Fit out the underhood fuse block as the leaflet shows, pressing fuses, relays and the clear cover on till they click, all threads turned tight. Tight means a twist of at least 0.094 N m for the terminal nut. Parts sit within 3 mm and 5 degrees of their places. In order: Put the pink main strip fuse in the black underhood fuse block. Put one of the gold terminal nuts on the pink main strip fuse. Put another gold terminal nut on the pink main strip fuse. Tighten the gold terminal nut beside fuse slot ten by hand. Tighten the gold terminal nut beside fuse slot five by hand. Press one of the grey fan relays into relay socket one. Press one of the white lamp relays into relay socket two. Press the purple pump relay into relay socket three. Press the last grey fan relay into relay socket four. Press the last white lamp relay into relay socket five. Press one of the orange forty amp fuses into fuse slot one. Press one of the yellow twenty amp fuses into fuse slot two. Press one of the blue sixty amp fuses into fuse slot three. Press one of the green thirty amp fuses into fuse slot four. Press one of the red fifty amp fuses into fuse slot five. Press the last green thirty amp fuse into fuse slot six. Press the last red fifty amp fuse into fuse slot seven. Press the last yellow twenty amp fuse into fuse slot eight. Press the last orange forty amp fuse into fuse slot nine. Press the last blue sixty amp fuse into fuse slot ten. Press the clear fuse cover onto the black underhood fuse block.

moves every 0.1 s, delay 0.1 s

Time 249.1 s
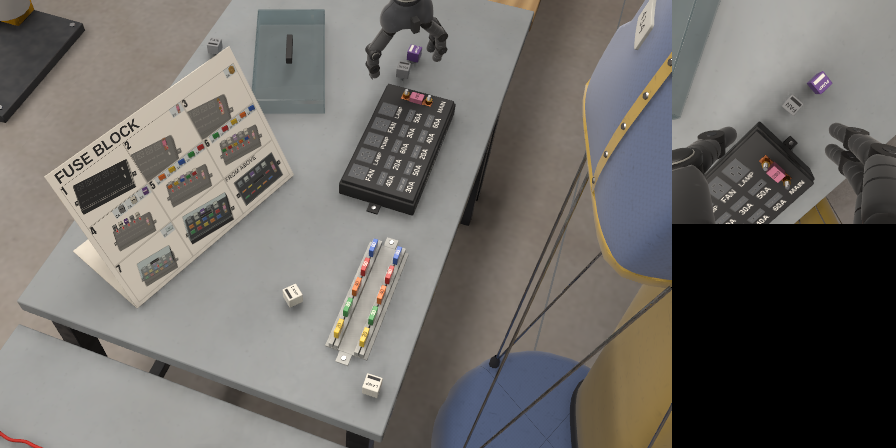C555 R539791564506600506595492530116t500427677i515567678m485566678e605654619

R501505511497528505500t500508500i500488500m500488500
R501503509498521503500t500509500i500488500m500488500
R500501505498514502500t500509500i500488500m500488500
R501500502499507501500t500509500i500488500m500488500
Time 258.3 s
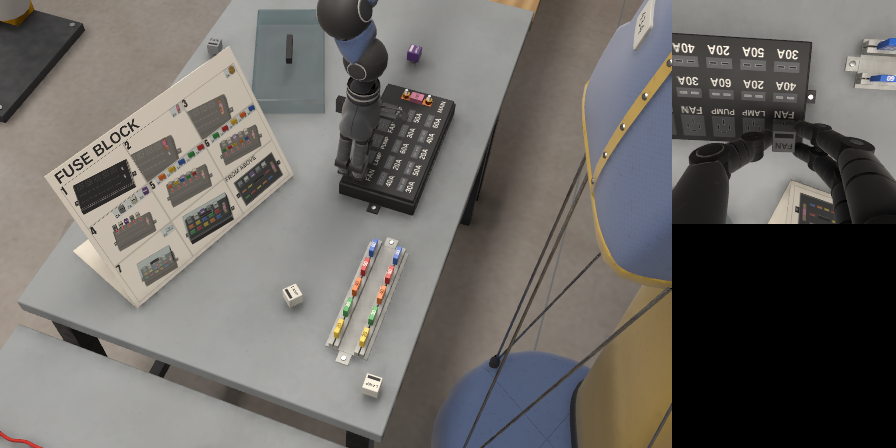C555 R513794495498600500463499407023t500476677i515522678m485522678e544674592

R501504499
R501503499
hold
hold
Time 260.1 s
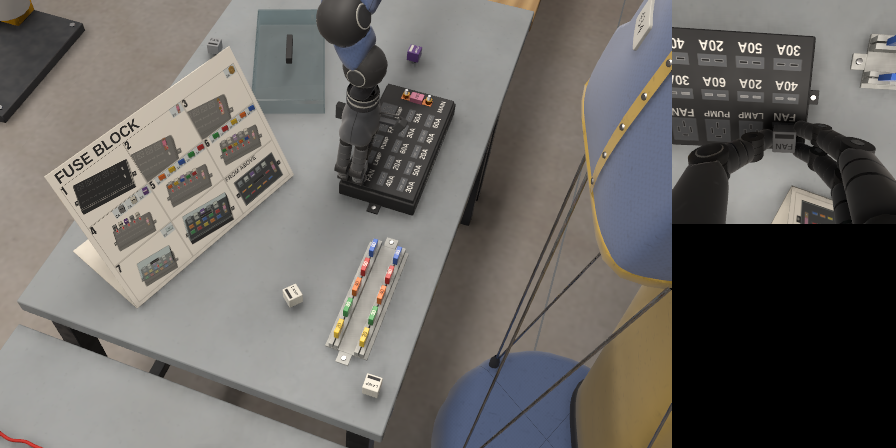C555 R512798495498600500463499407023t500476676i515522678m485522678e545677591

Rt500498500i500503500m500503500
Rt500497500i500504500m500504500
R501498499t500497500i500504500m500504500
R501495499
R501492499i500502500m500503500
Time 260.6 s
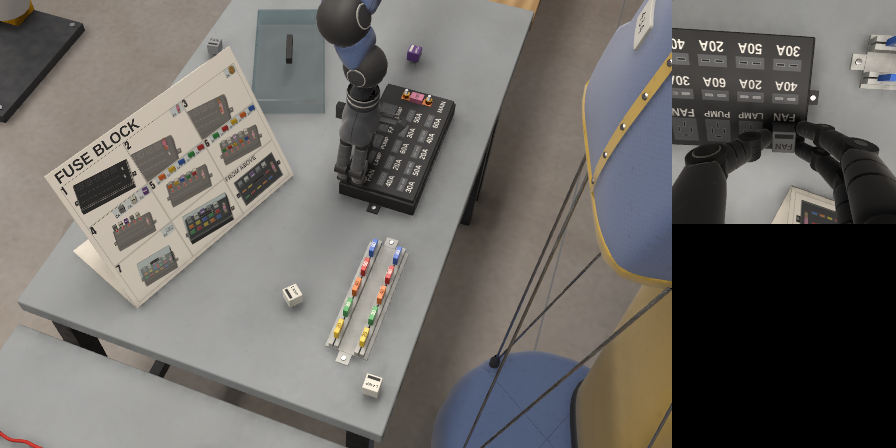C555 R513798495498600500463499407030t500473676i515526678m485526678e544677591

R501488499t500499500
R500485498t500496500i500504500m500504500e499490502
R498484494500501499500t500495500i500505500m500504500e491483499
R496485489500503499500e483481492
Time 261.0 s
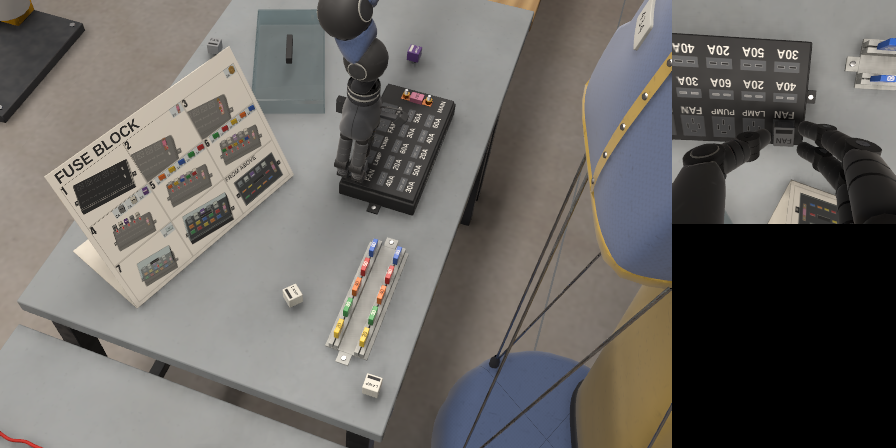C555 R512793495498600500463499407035t500471676i515528678m485529678e544674592

R491489480501505500500e474484485
R486494470500508500500t500499500e465485475
R481499460500511499500e460494467
R477502452500514499500e459504460
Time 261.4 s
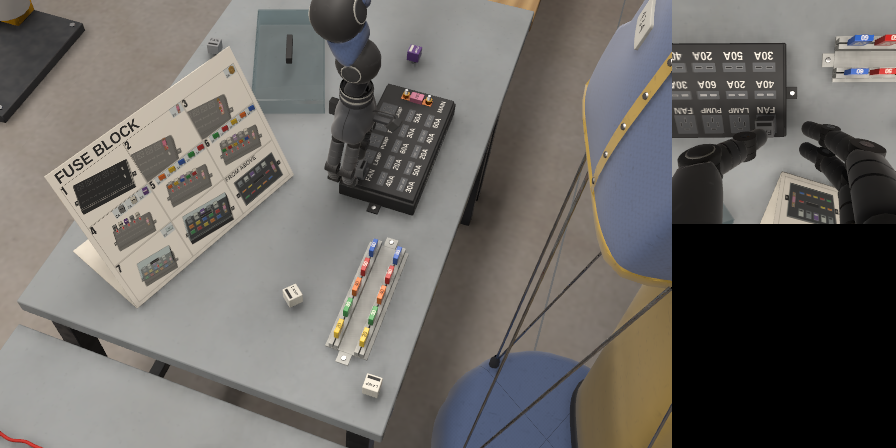C555 R508789487499600500456499410043t500467677i515532678m485532678e531667584

R475504446500516500500
R474504442500516500500
R473504441500516500500
R472504442500517501500e467509448
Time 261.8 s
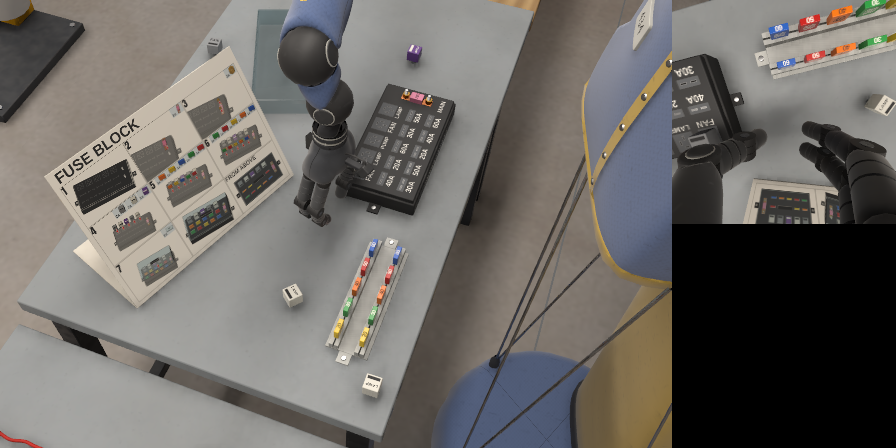C555 R497791464500600500436500423043t500466677i515532678m485532678e513671563

R475504445500516501500e466493447
R477503449500514500500e468483449
R480502458499512500500e475481457
R485501468499509501500e485492469
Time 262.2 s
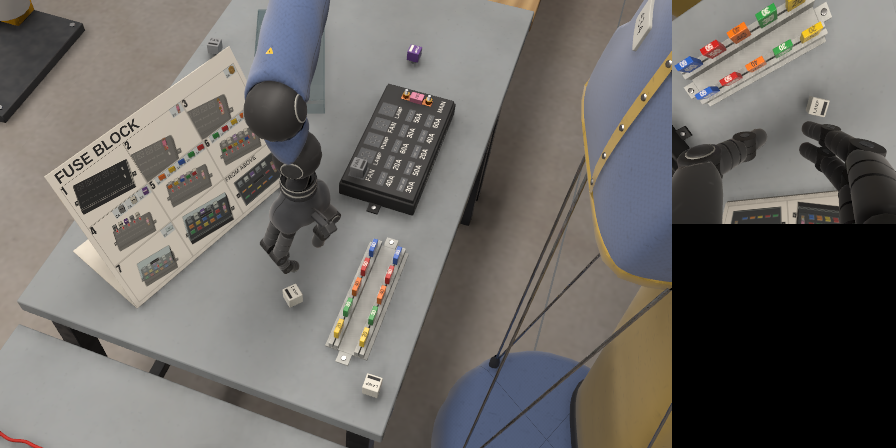C555 R485794440501600501419501441043t500466677i515532678m485532678e497669537

R491500479499506501500e493501481
R495500487499504501500e497504489
R498499493e499503495
R500499497500500500500e501504501
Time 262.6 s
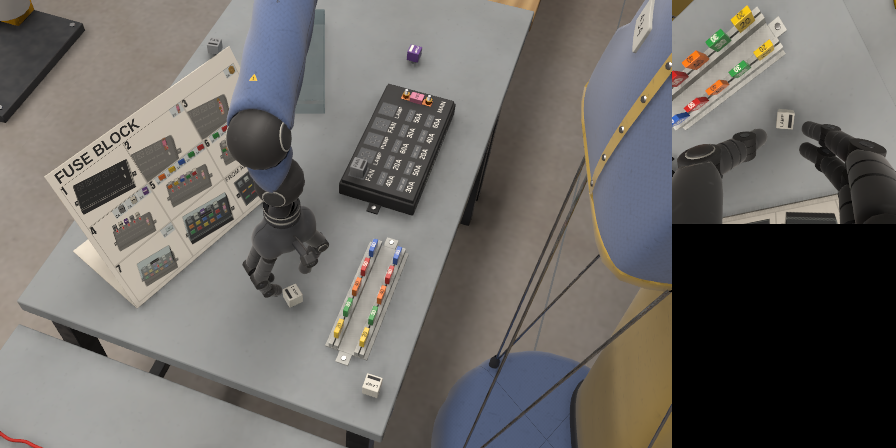C555 R480795429500600500413500450043t500466677i515532678m485532678e492667526

Re501503501
hold
hold
R502502498
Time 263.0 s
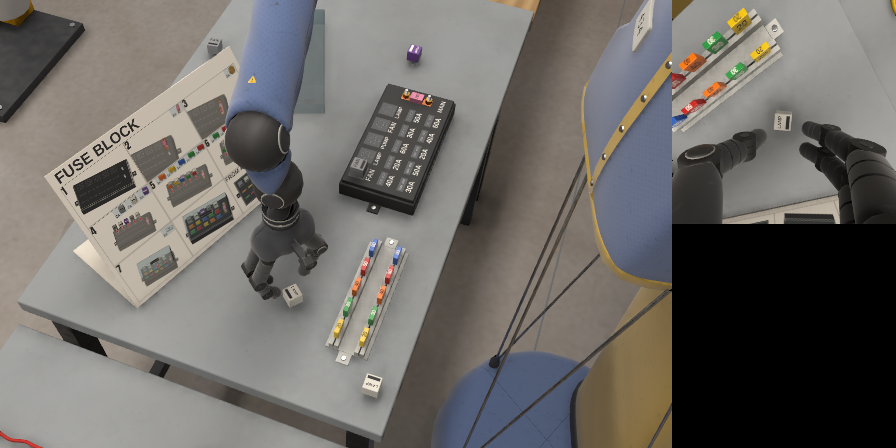C555 R479795429500600500413500450043t500466677i515532678m485532678e492668526

R503506497500501500500
R504511496500502501500
R505515495500502501500
R505517495
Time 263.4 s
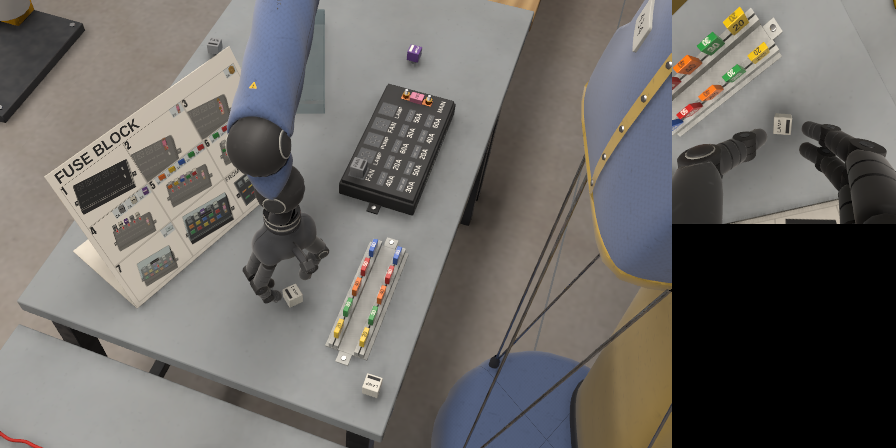C555 R480798428500600500413500452043t500466677i515532678m485532678e492670525

R503517497t500504500i500496500m500497500
R502513498t500503499i500498499m500497499
R501507498t500503500i500497500m500497500e501504499
R501502499t500503499i500498499m500497499
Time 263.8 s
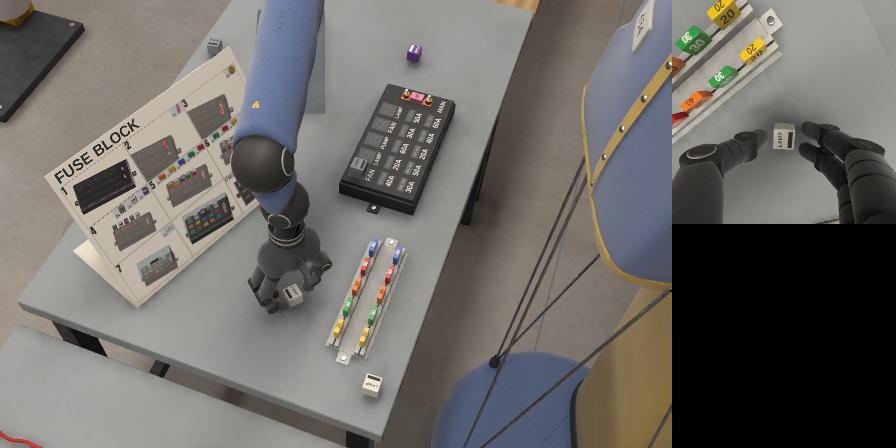C555 R481805427500600500412500452039t500469676i515530678m485530678e493676523

R501500499t500507498i500495499m500494498
Rt500501500i500499500m500498500
Rt500503500i500497500m500497500
Rt500501502i500497501m500498501
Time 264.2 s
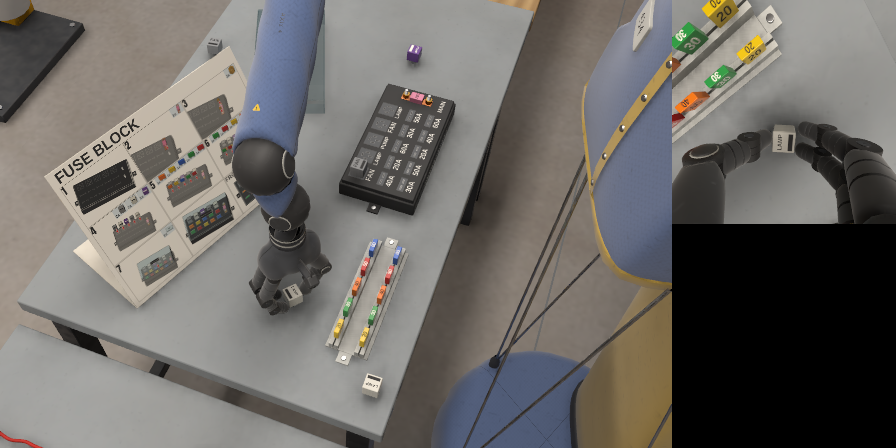C555 R481806427500600500412500452031t500473676i515527677m485526677e493676523

Rt500502501m500496501
Rt500503501i500497501m500496501
Rt500505500i500496500m500495500
Rt500501500i500495500m500499500
Rt500501499i500499499m500498499
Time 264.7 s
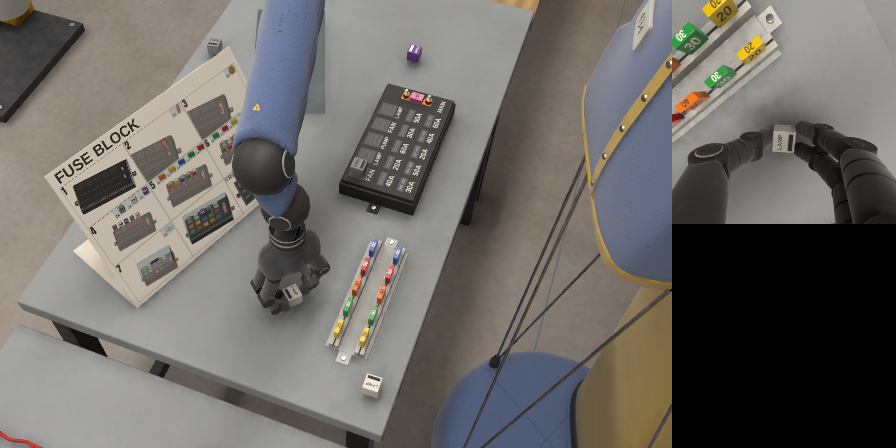C555 R481806427500600500412500452025t500475677i515524678m485523679e493676523

Rt500506498i500496499m500495498
Rt500511496i500494498m500491497
Rt500514496i500492498m500490497
Rt500512496i500491497
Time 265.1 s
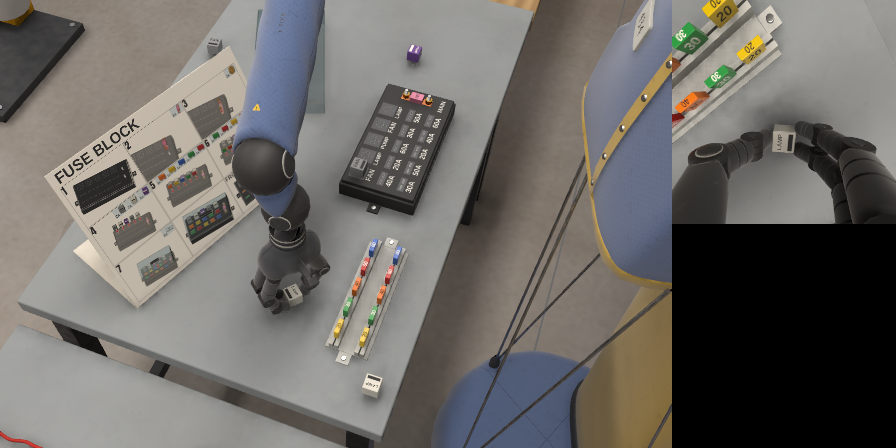C555 R481806427500600500412500452024t500476677i515523678m485522678e493676523

hold
hold
hold
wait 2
R501496499t500510496i500492497m500491497
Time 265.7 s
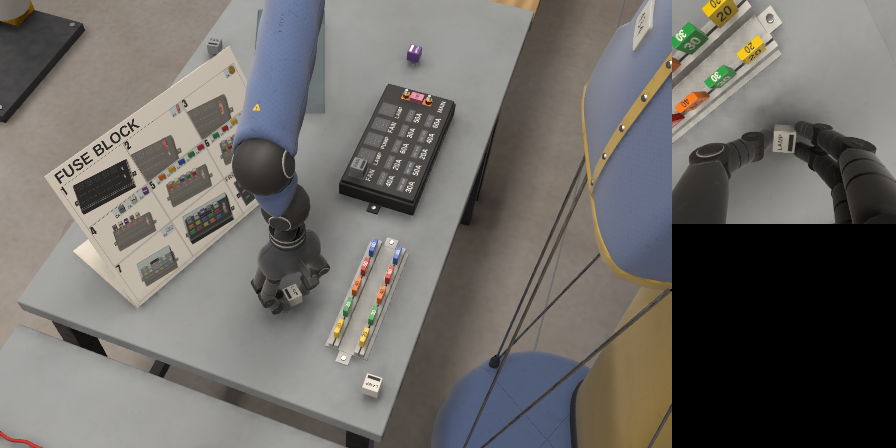C555 R481806427500600500412500452023t500477676i515523678m485522678e493676523

R501492499t500509497i500493498
R501487499t500508497i500494498m500492498
R501484499m500493498
R500479499t500507498
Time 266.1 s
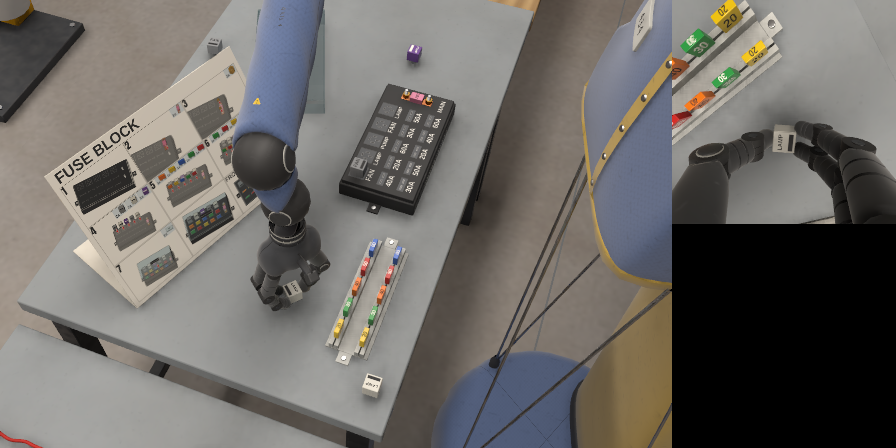C555 R481802427500600500412499452023t500477676i515523678m485522678e493674524

R501473499e497483504
R502468501i500495499e497478505
R502466503500497500500e499479508
R505466509500491500500m500494498e499469511
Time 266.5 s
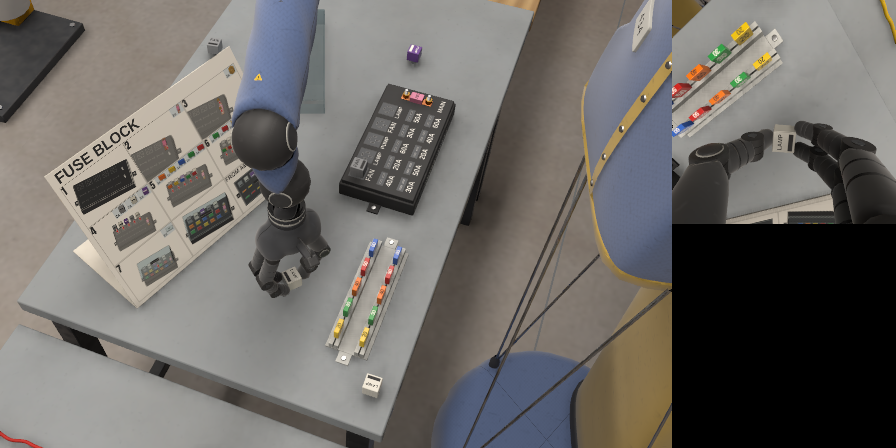C555 R481790427499600500413499452023t500476677i515523678m485522678e492667526

R510469517501485499500e499457514
R513473528501477499500i500495498e505459524
R517479537500469499500e513470535
R521486544500463499500e519478542
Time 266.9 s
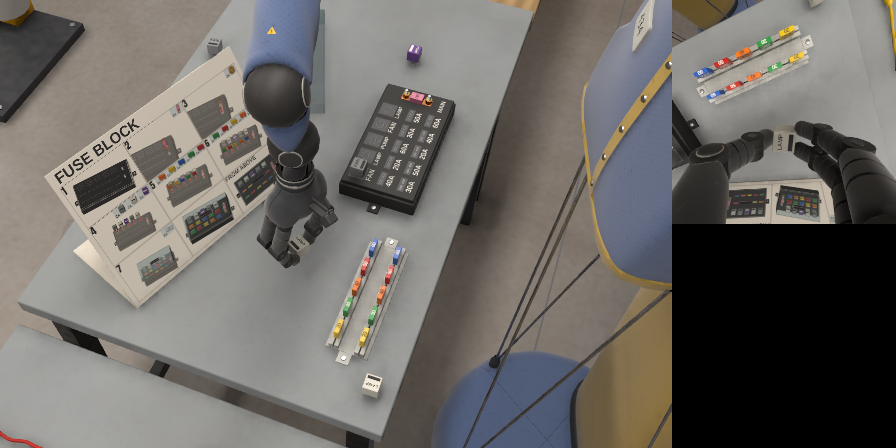C555 R486778437499600500430499429023t500476677i515523678m485522678e492650533

R523492549501460500500e522482545
R522496549501459500500
R523499547501460499500e530501549
R521498545501461499500
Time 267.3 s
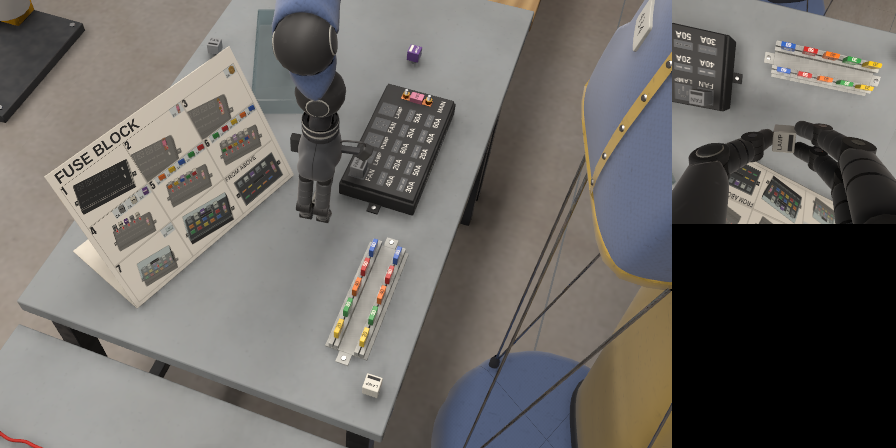C555 R495775459499600499485499401023t500476677i515523678m485522678e502642552

R522500545501461499500
R521499546501461500500e534492543
R521500545501462500500
R521501544501463499500
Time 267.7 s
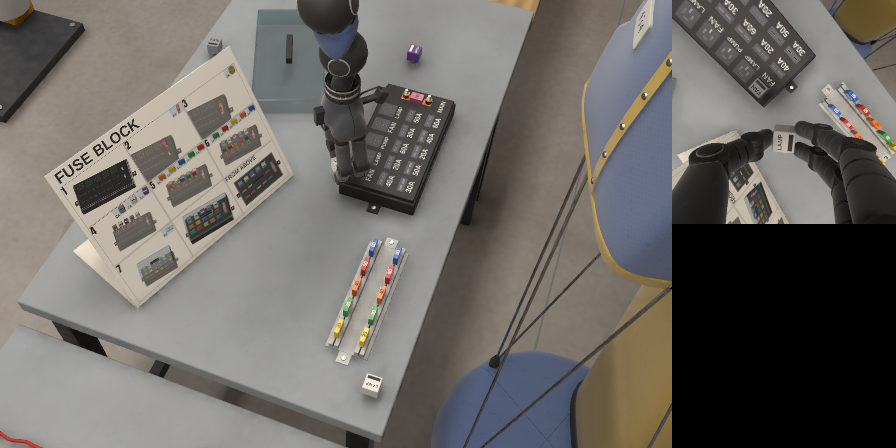C555 R505775480499600499543500410023t500476677i515523678m485522678e516640572

R520503543501464500500
R520509541500465500500e540499535
R518515536501469500500e538510531
R513520527501476500500
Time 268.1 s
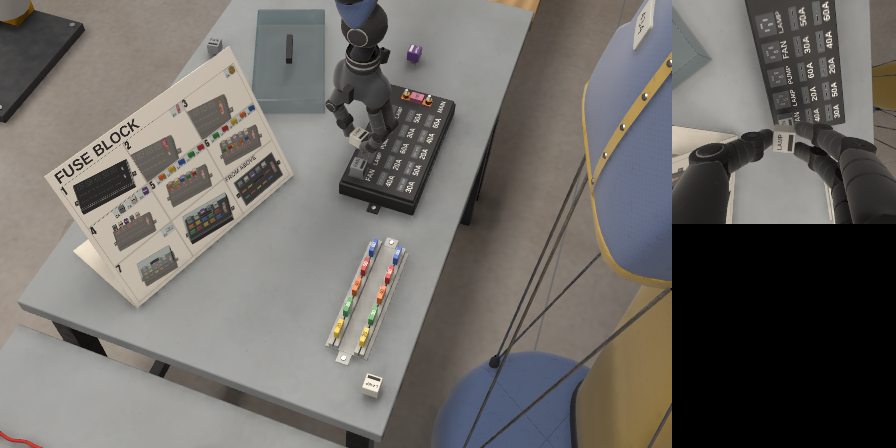C555 R513779499500600499584500446023t500476677i515523678m485522678e533639589

R509524519501484500500
R506525510501491500500e516525511
R503520502500496500500e514527508
R502515500
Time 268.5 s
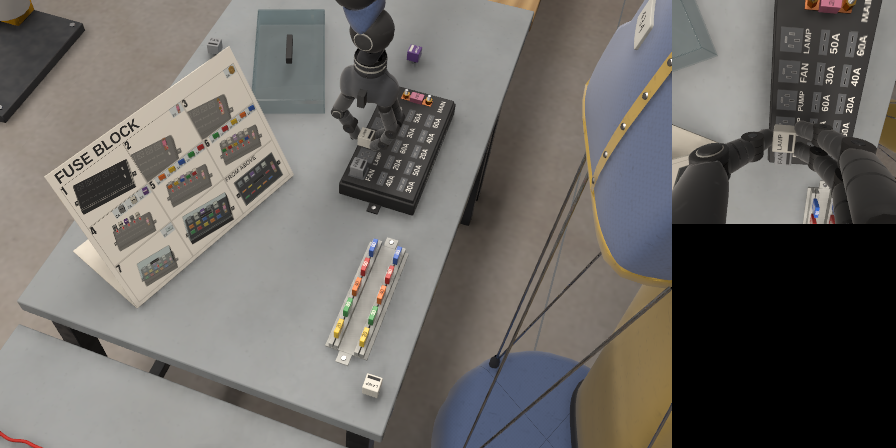C555 R517789507500600500594500465023t500476677i515523678m485522678e542648595

R501509499
hold
R501500499
hold
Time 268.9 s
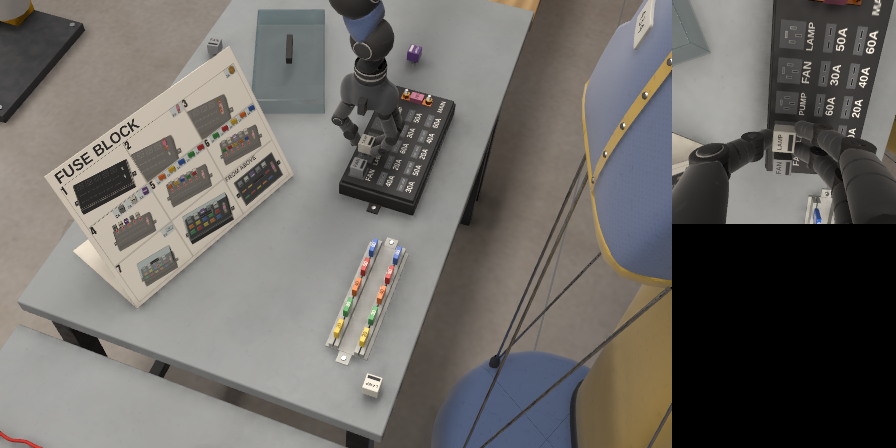C555 R517793507500600500594500465023t500476677i515523678m485522678e543653596

hold
hold
Rt500510497i500492498m500491498
Rt500512496i500491497m500490497
hold
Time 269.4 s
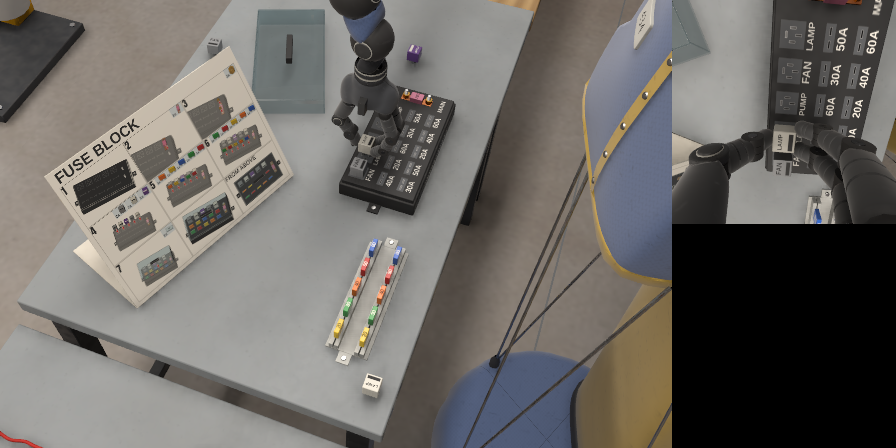C555 R517793507500600500594500465023t500477677i515523678m485522678e544653596

R501498499500499500500
hold
hold
R501499497
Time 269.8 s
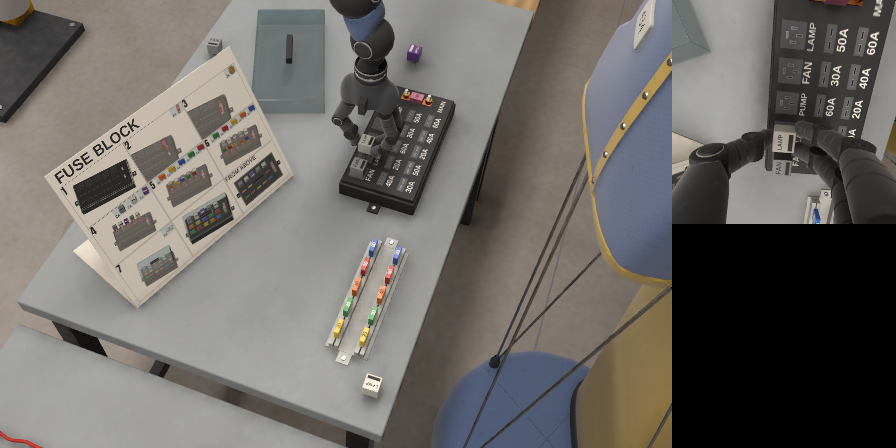C555 R517793507500600500594500466023t500477676i515522678m485522678e544653596

R501500496500499499500
R501500496
R501500498
R501502499
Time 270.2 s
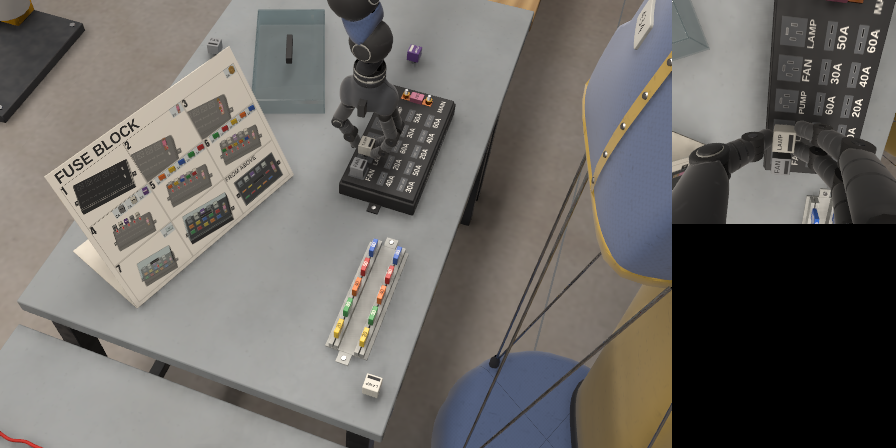C555 R517794506501600500594499467023t500477676i515522678m485522678e543653595

R501503499
R501503499
R501503499
hold
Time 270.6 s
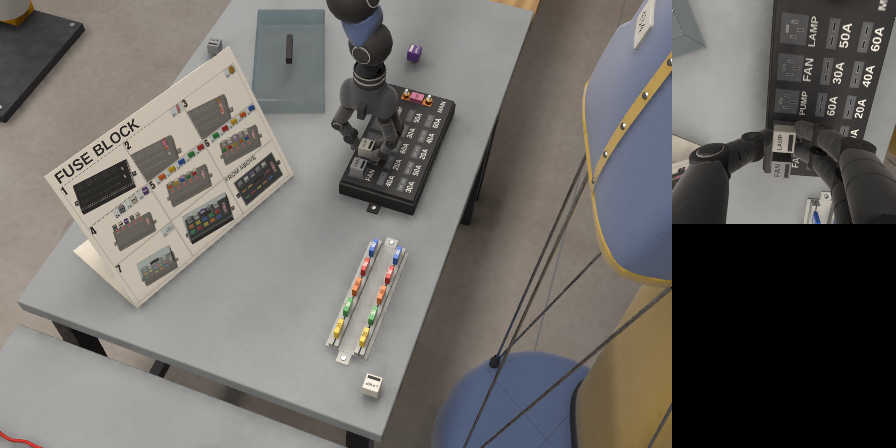C555 R517796506501600499594499467023t500477676i515522678m485522678e543654595

hold
R501500499
hold
R501501499t500514495i500490497m500489496
R501505499t500520492i500485495m500484494
R501509499t500521491m500483494
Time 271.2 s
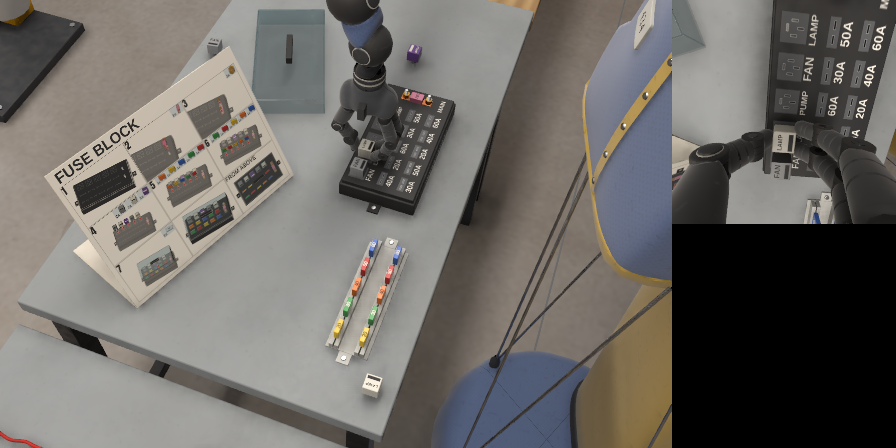C555 R517796506501600499594499467022t500477676i515522678m485522678e543655595

R501510499i500484495
R501510499t500520492
R501507499
hold
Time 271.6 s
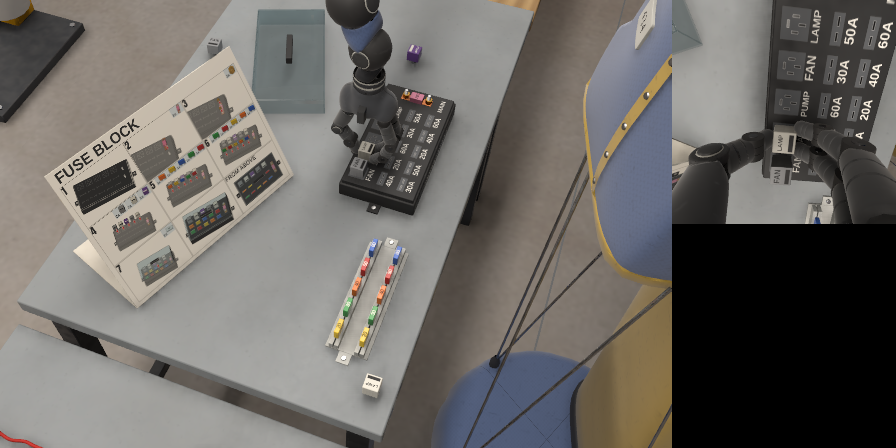C555 R517798506501600499594499467021t500478676i515522677m485521678e542656594

hold
R502501499
R502496499
R501496499
hold
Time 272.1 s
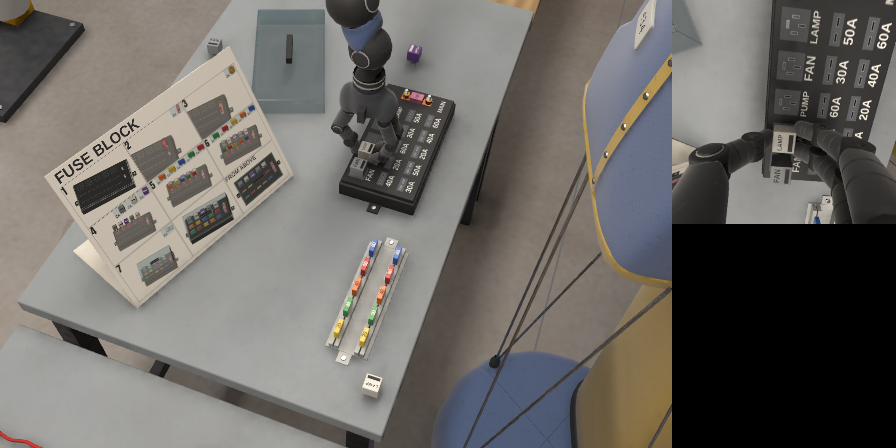C555 R517798506501600499594498467022t500477676i515522678m485521678e543656595

R501497499500500501500
hold
Rt500516494i500488496m500487496
R501498499t500506498i500496499m500496499
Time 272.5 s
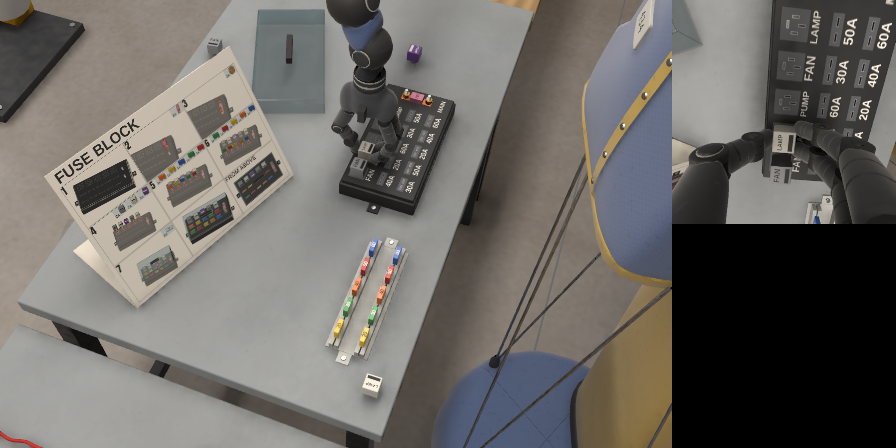C555 R517798506501600499594499467022t500477676i515522678m485521678e543656595

R501499499t500499500i500501500m500501500
Rt500498500i500502500m500502500
Rt500497500i500503500m500503500
Rt500496500i500504500m500504500
R501498498t500496500i500504500m500505500
R501495498
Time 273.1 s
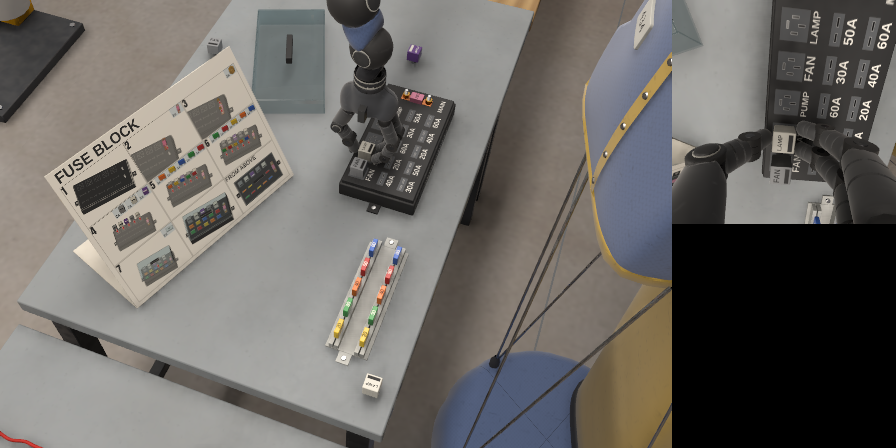C555 R517798506501600499594499467031t500472676i515526678m485526678e543656595

R501492499e502494502
R501488499
R501485499t500496500i500504500m500504500
R502484501500502500500
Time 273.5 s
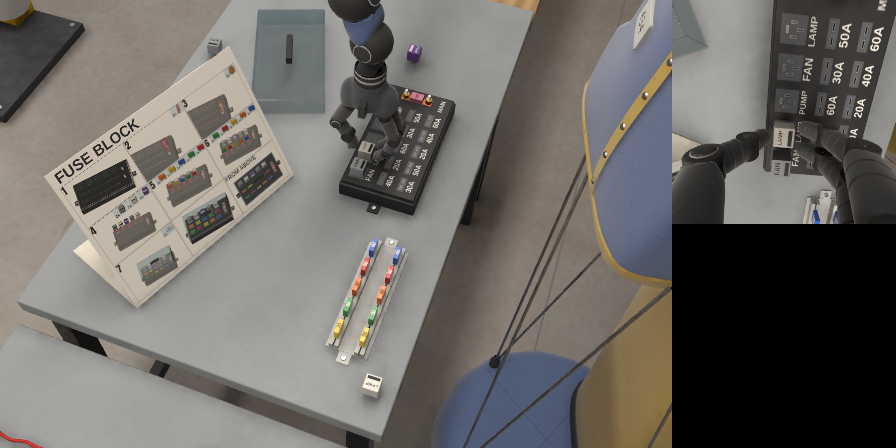C555 R517794506500600499594499467035t500470676i515528678m485529678e543654595

R502484503500505500500i500504500
R504487508500510500500
R507491515500517499500t500499500
R510496524501526499500e529497518
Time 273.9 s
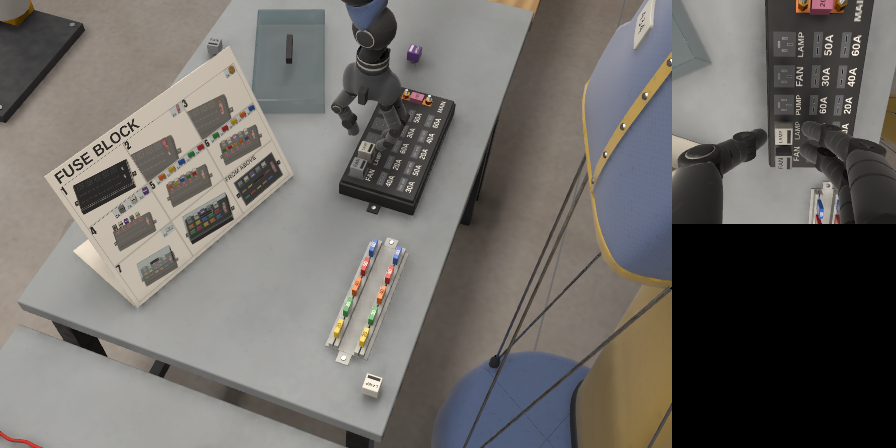C555 R518788509500600499590499456043t500467677i515532678m485532678e547651598

R512500531501533500500e537497521
R514501537501540500500e546498524
R516500542501545500500e552498524
R518500545500547500500e558497523
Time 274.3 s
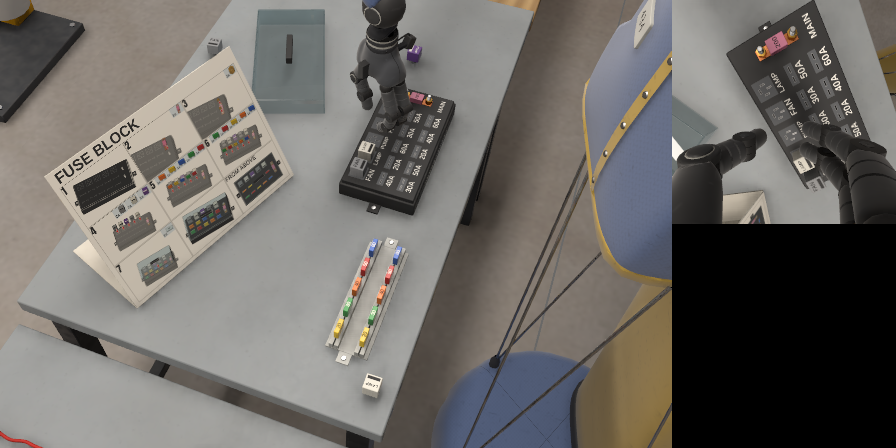C555 R523788525501600499553499415044t500466677i515533678m485532678e563650607

R518501545500548500500
R517500545501548500500
R517500544501548500500
R517501544501548500500
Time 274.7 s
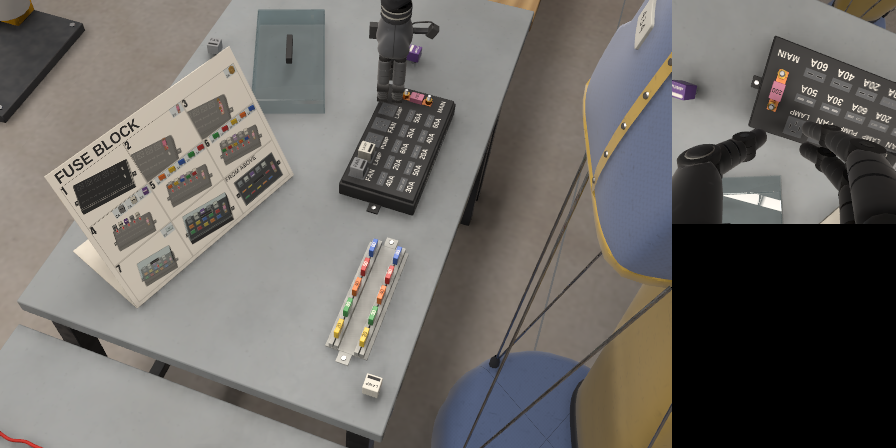C555 R531789545500600499481499402044t500466677i515533678m485532678e588649616

R517501545501548500500e548495508
R518500545500548500500
R517500545500548500500
R517501544501547500500
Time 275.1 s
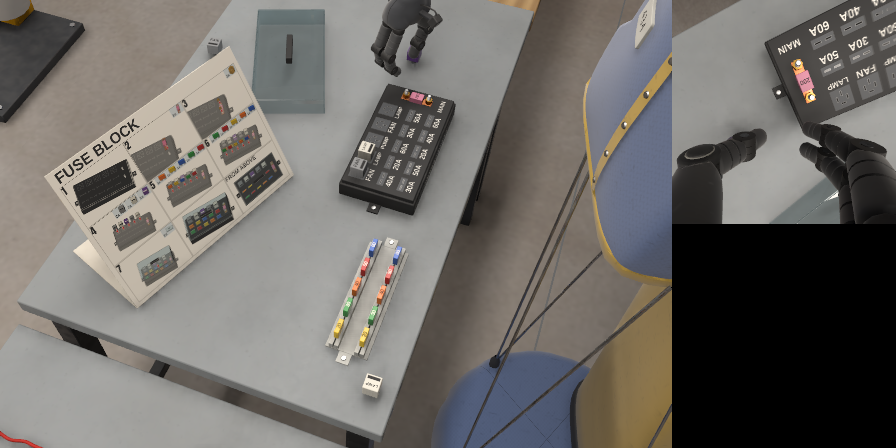C555 R538790566500600499419500442044t500466677i515533678m485532678e610647620

R516501542501545500500
R515503538501541500500
R513504532501535500500
R510505524501527500500
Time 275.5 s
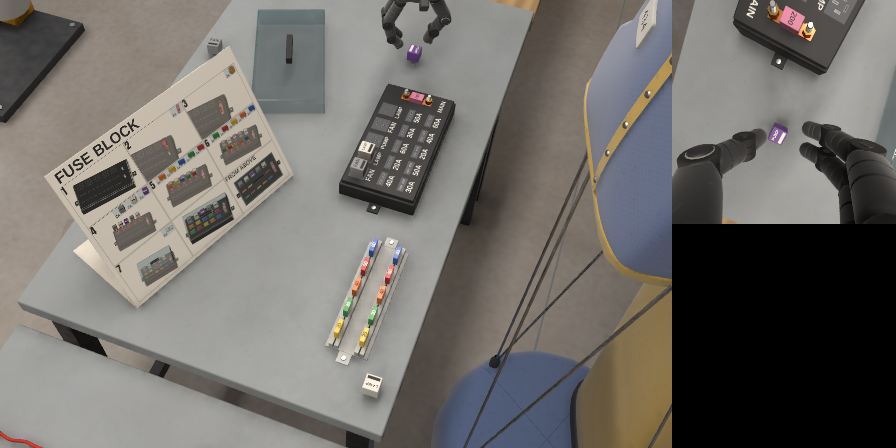C555 R545792584500600500400500504044t500466677i515533678m485532678e626646620

R507505517501519500500
R505504510500512500500
R503503505500506501500
hold
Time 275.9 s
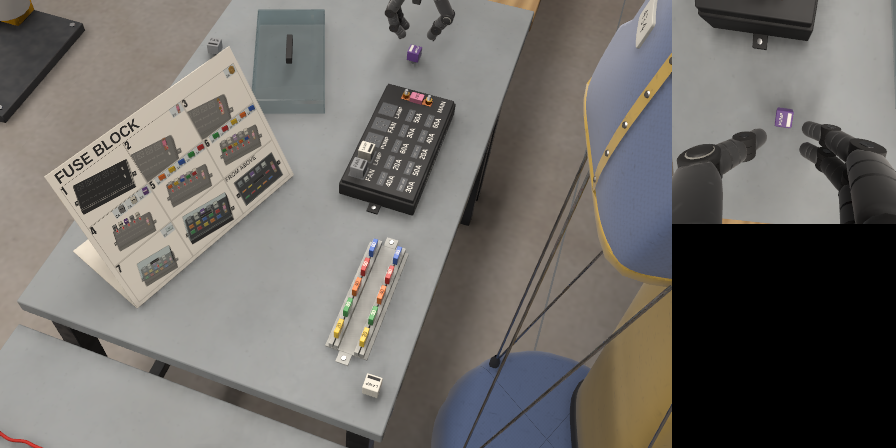C555 R547794592500600499405500531044t500466677i515533678m485532678e630646620

R502499499501500500500
hold
R500498499500500500500
hold
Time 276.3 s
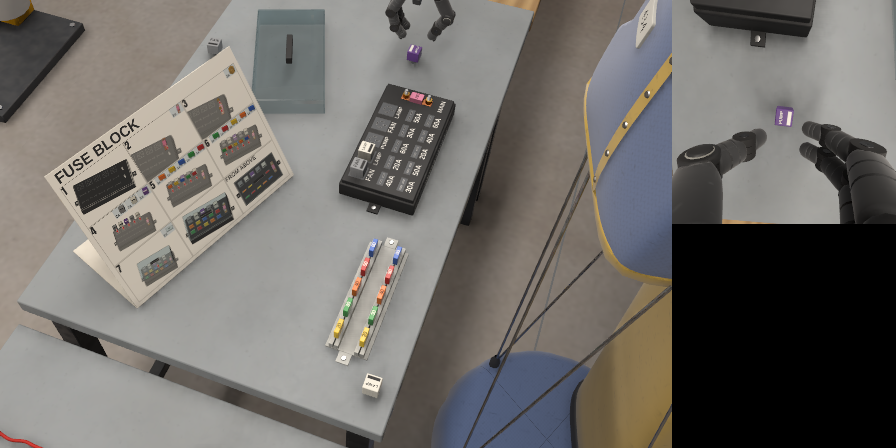C555 R548795592500600500405500531044t500466677i515533678m485532678e631646620

hold
R501502496500501500500
R500506493500502500500
R498511491500503500500
